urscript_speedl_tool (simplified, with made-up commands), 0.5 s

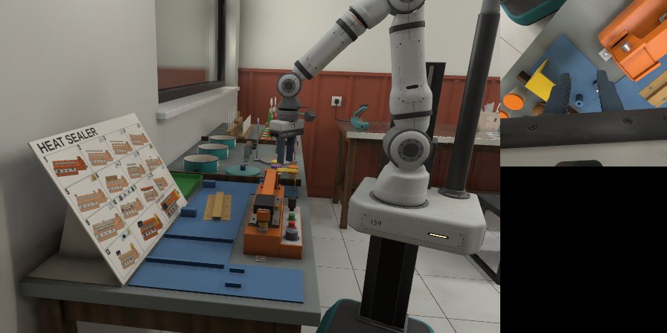R 117 271 1072, 0 100 1, -71 1 -70, 32. Base. Camera 1201, 1 27 96, 100 -3 0

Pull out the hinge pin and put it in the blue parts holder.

speedl(in_tool([0.053, 0.093, -0.012, -0.01, -0.01, -1.19]), a=5)
rq_move(195)
set_base([0.000, 0.000, 0.000])
